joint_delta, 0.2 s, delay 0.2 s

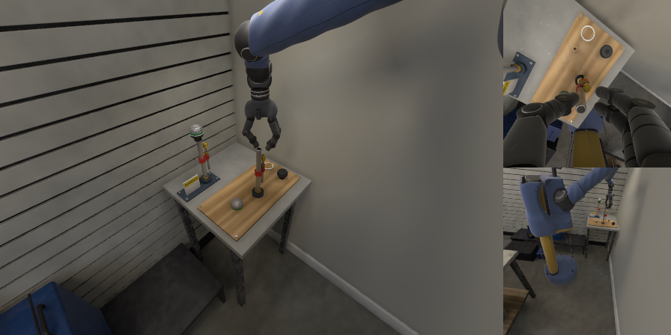R joints 125 1 -125 90 -61 35 -95, 781 104 1034, 0 -7 -100, 0 -100 7, 26, tips 0 -25 177, 15 24 178, -15 23 178. Torso joints 638. Base. Head 11 40. Camera 140 15 1463, 75 15 -65, 20 -98 0

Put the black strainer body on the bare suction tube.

R509502487482500518472538t500481500i500519500m500519500 B500500500
